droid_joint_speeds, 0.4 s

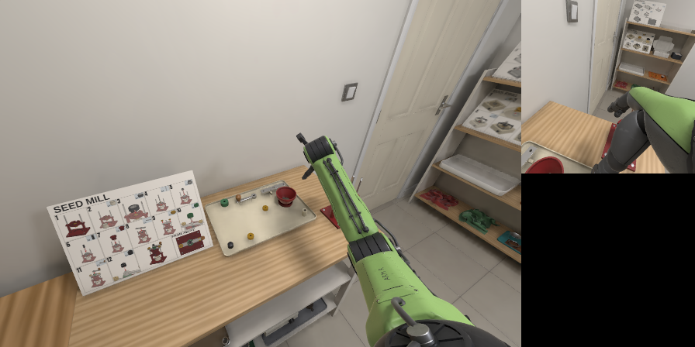R joints 35 38 85 -93 83, 594 -520 1104, 40 -1 -92, 1 -100 1, 96, tips 15 -12 123, 24 106 124, 6 106 125, -10 40 66. Torso joints 812. Base. Camera 128 -40 1581, 71 -36 -61, -46 -89 0

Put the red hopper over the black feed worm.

[0.00, 0.00, 0.00, 0.00, 0.00, 0.00, 0.000, 0.000, 0.000, 0.000, 0.000, 0.000, 0.000, 0.000, 0.000, 0.000, 0.000, 0.000, 0.000, 0.000, 0.000, 0.421]
